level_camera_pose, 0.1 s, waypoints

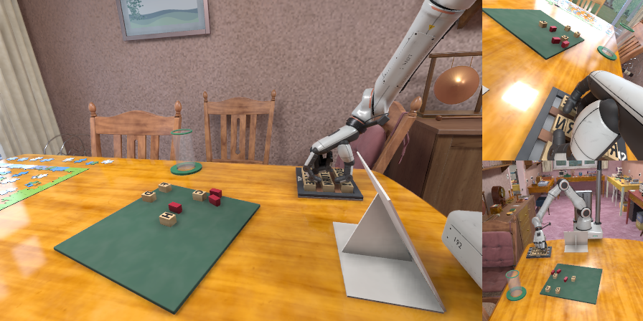R 268 348 692, -3 98 -20, -98 1 19, 22, tips 25 36 155, 24 96 157, 9 62 95, -14 59 83, -31 57 75. Base. Camera 376, -1 35 94, 100 4 0
R567587423497598480402501519022t500500500i500500500m500500500r500500500l500500500 B500500500

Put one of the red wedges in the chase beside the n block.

R567585423498598480402502519022t499500500i500501500m500500503r500500503l501499502 B501500500
